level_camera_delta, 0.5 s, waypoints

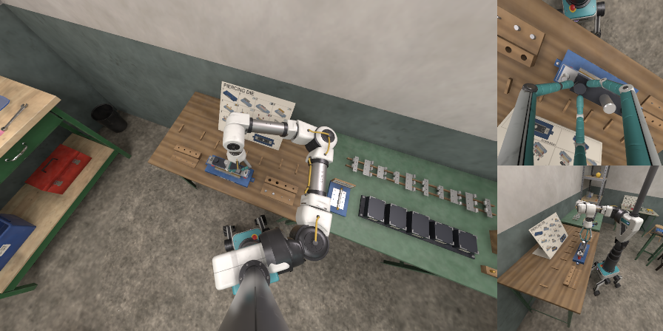R -55 812 315, 0 100 -1, -92 0 38, 31, tips 0 -22 199, 19 11 200, -19 11 199. Base. Camera 938, 0 93 37, 100 0 0

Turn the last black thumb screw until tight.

R500500499500500500476t500511498i485491496m514492496 B500500500
